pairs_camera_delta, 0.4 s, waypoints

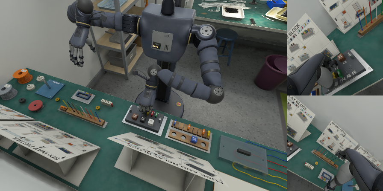R -279 -191 752, 2 62 79, -37 74 -57, 96, tips 15 -12 123, 21 106 124, 4 106 125, -13 107 122, -28 104 102. L 5 73 850, 3 62 78, 38 -73 57, 20, tips 15 -22 124, 15 -71 125, 6 -43 74, -10 -40 66, -21 -39 60. Base. Camera 796, -2 -62 -79

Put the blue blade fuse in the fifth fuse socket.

R: position x=+0 y=+0 z=+0 rotation rx=+0.1 ry=+0.0 rz=+0.0 | L: position x=+45 y=-9 z=-39 rotation rx=+0.4 ry=-0.1 rz=+0.1 grip=+5 thumb thumb_x=+0 thumb_y=+3 thumb_z=+0 index index_x=+0 index_y=-4 index_z=+0 middle middle_x=+0 middle_y=+0 middle_z=+0 ring ring_x=+0 ring_y=+0 ring_z=+0 little little_x=+0 little_y=+0 little_z=-1 | base forward=+0 left=+0 turn_left=+0.0
